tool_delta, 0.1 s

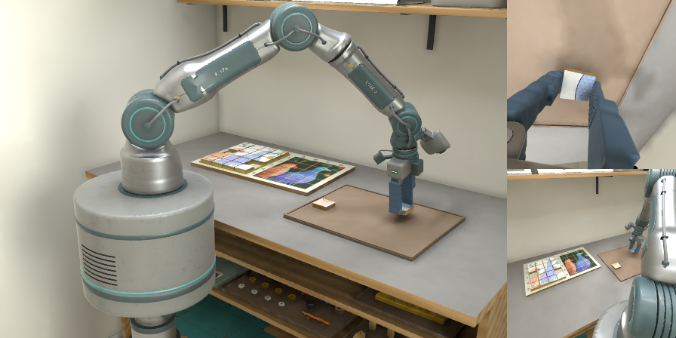R 419 601 1455, 14 98 15, 65 -21 73, 46. Base. Camera 652, 0 33 94, 100 0 0

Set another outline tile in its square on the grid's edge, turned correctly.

R545508485500503487494 B500500500
